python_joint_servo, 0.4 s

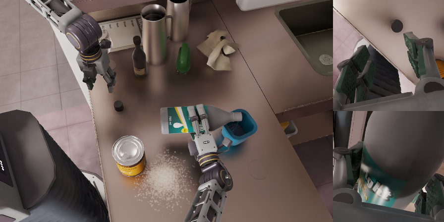R joints 91 49 -122 84 36 48 -45, 670 -125 138, 30 95 -1, 3 -2 -100, 76. L joints 126 44 -119 122 110 -75 119, 448 127 178, 1 0 -100, 76 -64 0, 60. Torso joints 373. Camera 364 -458 930, 25 43 -86, 87 -50 0
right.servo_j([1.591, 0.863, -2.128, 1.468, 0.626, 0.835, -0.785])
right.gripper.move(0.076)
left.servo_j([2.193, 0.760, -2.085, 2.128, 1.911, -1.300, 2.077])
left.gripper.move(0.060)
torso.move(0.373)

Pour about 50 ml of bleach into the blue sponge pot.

right.servo_j([1.613, 0.886, -2.116, 1.500, 0.559, 0.770, -1.023])
right.gripper.move(0.067)
left.servo_j([2.196, 0.761, -2.083, 2.127, 1.915, -1.304, 2.076])
torso.move(0.371)
